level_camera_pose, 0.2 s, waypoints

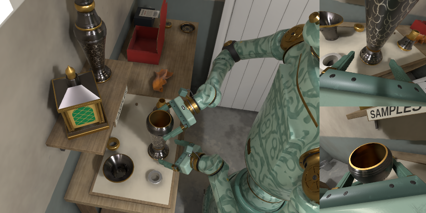R 21 823 560, -84 37 -40, -43 0 90, 96. L 63 957 528, -73 44 53, 59 0 81, 102. Base. Camera 1816, 2 78 62, 100 -2 0
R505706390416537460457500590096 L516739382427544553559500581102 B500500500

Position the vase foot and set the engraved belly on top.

R505707390416538461458500591086
